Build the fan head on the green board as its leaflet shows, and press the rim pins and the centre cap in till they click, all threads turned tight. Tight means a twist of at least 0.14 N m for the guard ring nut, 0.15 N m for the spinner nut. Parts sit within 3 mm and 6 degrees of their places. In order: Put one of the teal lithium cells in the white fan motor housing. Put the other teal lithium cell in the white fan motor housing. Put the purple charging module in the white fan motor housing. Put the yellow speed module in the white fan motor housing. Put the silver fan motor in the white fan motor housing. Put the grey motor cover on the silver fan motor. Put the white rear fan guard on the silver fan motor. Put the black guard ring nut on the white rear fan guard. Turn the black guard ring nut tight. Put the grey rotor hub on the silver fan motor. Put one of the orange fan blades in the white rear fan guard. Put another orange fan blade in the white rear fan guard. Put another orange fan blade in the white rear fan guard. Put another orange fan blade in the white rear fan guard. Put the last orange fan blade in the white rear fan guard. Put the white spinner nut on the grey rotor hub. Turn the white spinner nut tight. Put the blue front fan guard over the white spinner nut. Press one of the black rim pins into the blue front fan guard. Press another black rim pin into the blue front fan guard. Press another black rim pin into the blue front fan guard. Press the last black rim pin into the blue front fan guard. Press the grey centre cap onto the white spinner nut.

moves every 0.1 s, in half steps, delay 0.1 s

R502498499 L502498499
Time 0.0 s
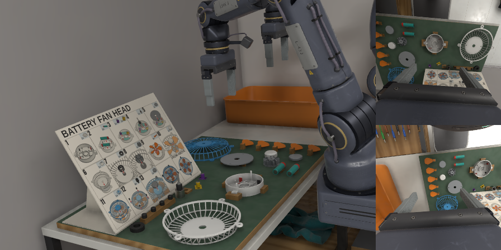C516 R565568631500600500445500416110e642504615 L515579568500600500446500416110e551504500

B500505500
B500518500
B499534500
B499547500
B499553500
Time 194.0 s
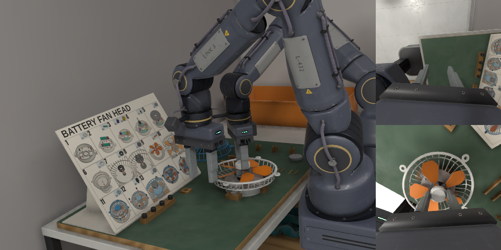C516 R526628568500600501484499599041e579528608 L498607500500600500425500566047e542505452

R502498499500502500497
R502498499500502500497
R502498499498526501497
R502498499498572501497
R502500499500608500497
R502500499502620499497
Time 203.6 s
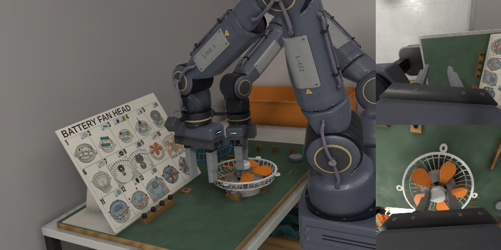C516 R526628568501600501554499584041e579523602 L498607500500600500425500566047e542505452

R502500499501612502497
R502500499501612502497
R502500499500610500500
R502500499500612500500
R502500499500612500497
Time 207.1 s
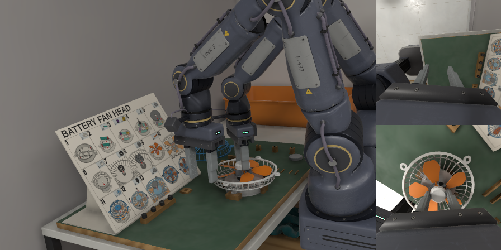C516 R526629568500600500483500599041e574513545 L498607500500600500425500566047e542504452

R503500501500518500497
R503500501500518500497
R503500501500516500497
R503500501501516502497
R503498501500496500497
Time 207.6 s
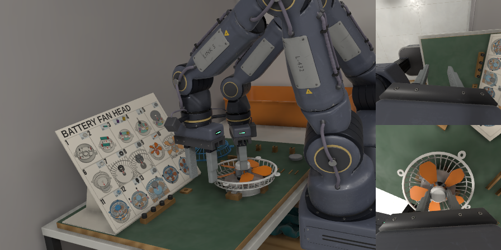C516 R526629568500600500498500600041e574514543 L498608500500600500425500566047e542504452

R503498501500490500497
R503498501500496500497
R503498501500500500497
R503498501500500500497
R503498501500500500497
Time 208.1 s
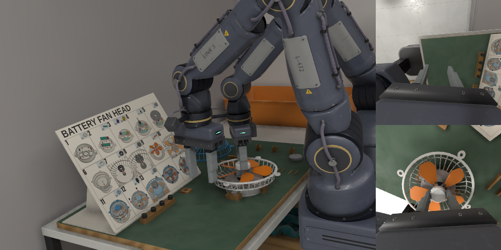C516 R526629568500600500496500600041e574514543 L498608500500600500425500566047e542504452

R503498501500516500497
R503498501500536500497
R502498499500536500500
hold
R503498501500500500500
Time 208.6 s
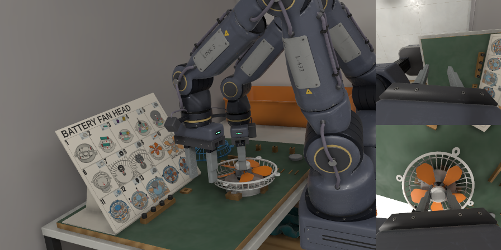C516 R526629568500600500514500599041e573514540 L498607500500600500425500566047e542504452

hold
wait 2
R502498499500498500497
R502498499500498500494
R503498501500502500500
R503498501500504500500
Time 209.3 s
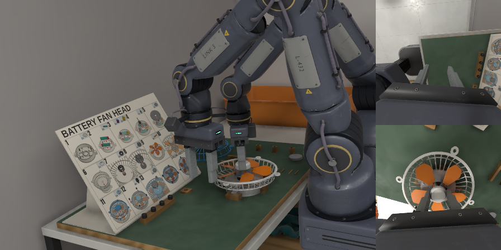C516 R526629568500600500513500599040e573514541 L498607500500600500425500566047e542504452

R503498501500506500500
R503498501500508500500
R503498501500508500500
R503498501500500500500
hold
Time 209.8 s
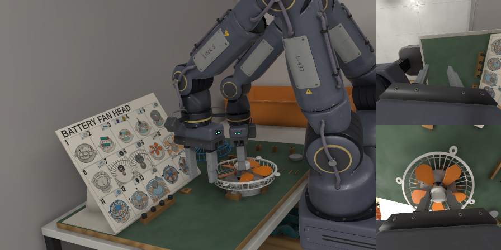C516 R526629568500600500516500599040e573515540 L498608500500600500425500566047e542504452

R503498501500498500500
hold
hold
R502498499500500500510
hold
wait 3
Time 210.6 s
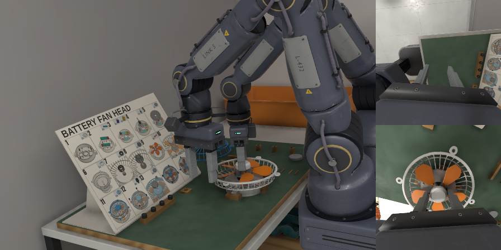C516 R526629568500600500516500599050e573515540 L498607500500600500425500566047e542504452

R503500501
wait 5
R505498502
hold
hold
hold
R501470502
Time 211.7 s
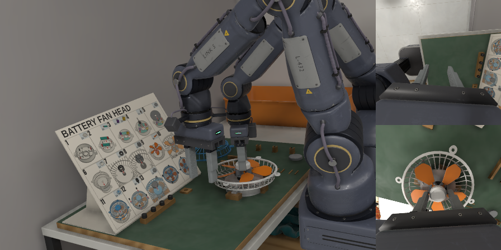C516 R526629568500600500516500599050e573514540 L498608500500600500425500566047e542504452

R502440510500500500494
R504434542
R503450580
R501482611
R503512624500500500494
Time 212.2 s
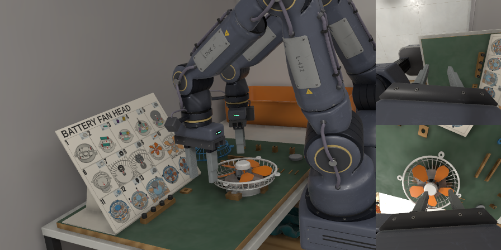C516 R526616580500600500516500599044e577511548 L498608500500600500425500566047e542504452

R504526632500500500494
R504526627501500502494
R503524630501500502494
R503524630501500502494
R502526628500500500494
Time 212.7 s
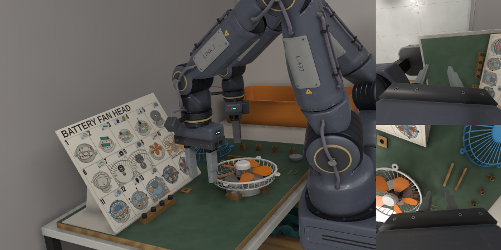C516 R526623615500600499516501599030e567518570 L498607500500600500425500566047e542504452

R502526628500500500495
R501526631
R503526630
R503526625
R503526619503502501500
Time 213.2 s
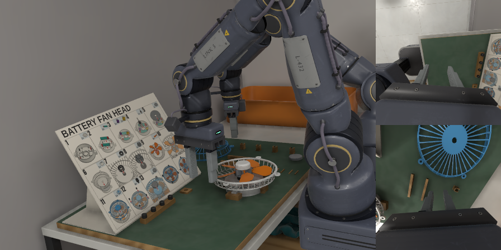C516 R527630649501600499516501599025e561533594 L498607500500600500425500566047e542504452

R502528582
R501530546
R500520515
hold
hold
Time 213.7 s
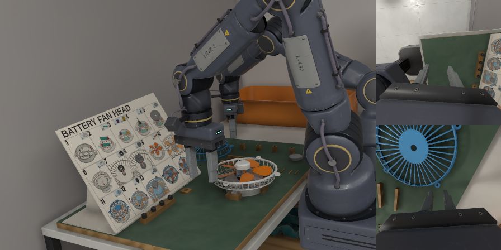C516 R527637665500600500517500599025e560543603 L498607500500600500425500566047e542504452

hold
hold
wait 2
R499498498
hold
hold
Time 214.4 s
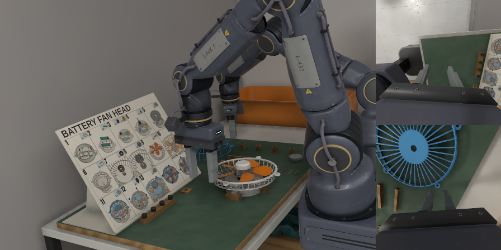C516 R527637665500600500517500599025e560543603 L498607500500600500425500566047e542504452

hold
R501522497
R501544497
R503546497
R502532499
R502516499
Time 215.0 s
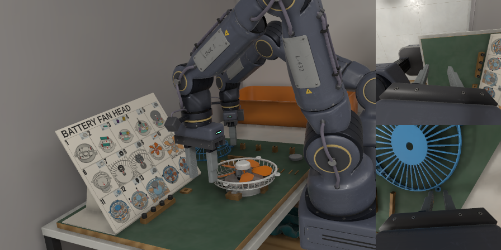C516 R527645664500600500517500599025e558547604 L498607500500600500425500566047e542504452

hold
hold
R502500499500500500476
hold
hold
hold
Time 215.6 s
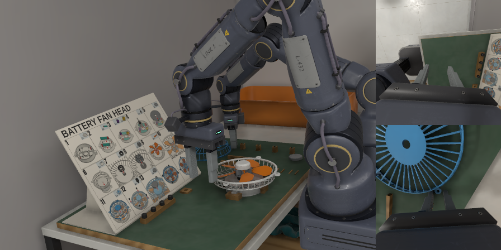C516 R527646664500600500517500599015e558547604 L498607500500600500425500566047e542504452

hold
hold
R502500499
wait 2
R505472498
R516444491500496500500
R541428475501488502500
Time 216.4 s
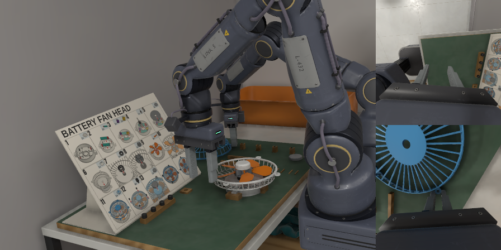C516 R528640664500600500516500599015e560543603 L498607500500600500425500566047e542504452

R573432457500480500500
R592440446500474500500
R597450437497472499500
R591456424497468499500
R574460410499466498500
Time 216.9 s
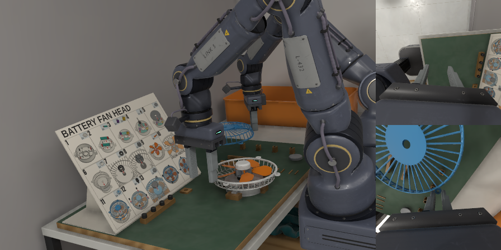C516 R549626649500600500492500600015e576519593 L498607500500600500425500566047e542504452

R547468394500464500500
R517476381500464500500
R487486379499466498500
R468494379499468498500
R460498380500472500500
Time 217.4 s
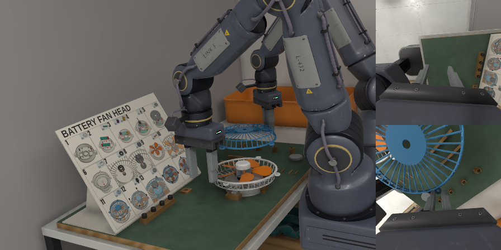C516 R552621618500600501461500592015e588507577 L498607500500600500425500566047e542504452

R458500381498472501500
R458502387498472501500
R463508398498476501500
R477524434498484501500
R492536473
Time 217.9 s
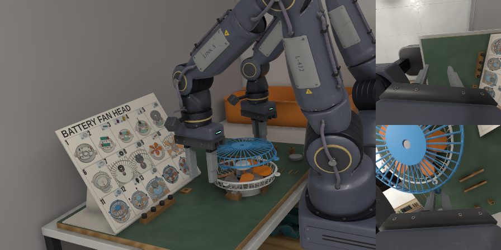C516 R542623592500600501442500581015e586506565 L498607500500600500425500566047e542504452

R500526496
hold
hold
hold
hold
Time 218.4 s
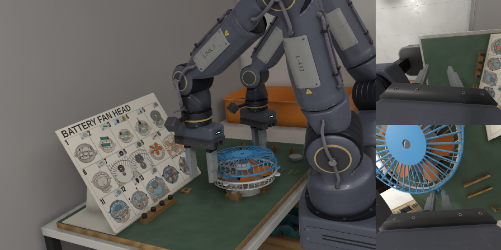C516 R541627591500600500442500581015e583507566 L498607500500600500425500566047e542504452

hold
hold
R501500502
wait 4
R502502499
R502506499
R503508501
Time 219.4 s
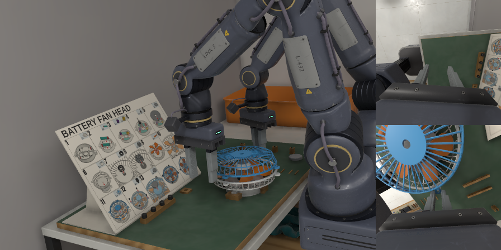C516 R541627591500600500442500581015e582507566 L498607500500600500425500566047e542504452

R503510501500500500500
R504510498
R504510498
R502508499500500500500
hold
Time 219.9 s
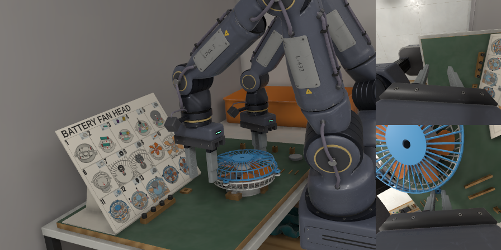C516 R542630592500600500442500581015e580509566 L498607500500600500425500566047e542504452

hold
hold
R503500501500500500510
R502500499500500500507
hold
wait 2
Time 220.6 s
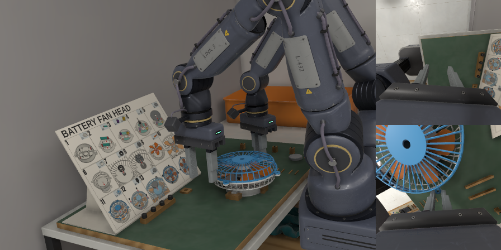C516 R541631591501600500442500581025e580509566 L498607500500600500425500566047e542504452

hold
hold
hold
R503468501
R497438497500498500505
R471426484500494500500
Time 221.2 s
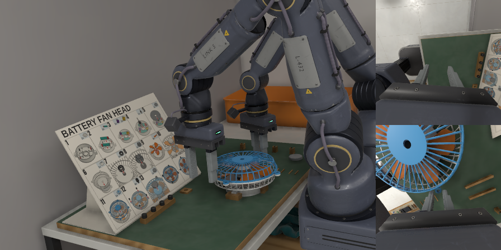C516 R541626591501600500442500581022e584506565 L498608500500600500425500566047e542504452

R442436469500490500500
R413466453500486500500
R396498444500484500500
R385516439500482500500
R385518439501480502500
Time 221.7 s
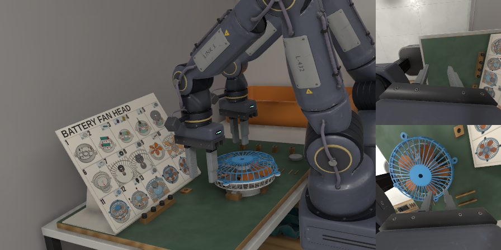C516 R520617581501600500433500574027e575511557 L498608500500600500425500566047e542504452

R386518437499480503500
R387518439498482501500
R385518438498482501500
R385520439499482503500
R394526444499482503500
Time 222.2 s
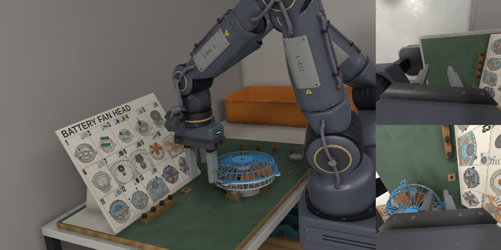C516 R489622564501600500421501561027e555529551 L498608500500600500425500566047e542504452

R408536451499484503500
R440544470499490503500
R475546487
R493528499501498502500
hold
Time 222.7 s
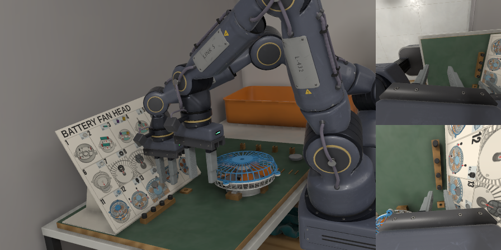C516 R472632555500600500415501553027e545545549 L498608500500600500425500566047e542504452

hold
R503498501
R503502501
R503522501
R503544503
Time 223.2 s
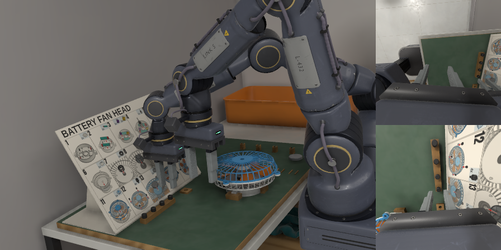C516 R472635555500600500415500553027e544546549 L498607500500600500425500566047e542504452

R503544503
R503532501
R502516499
hold
hold
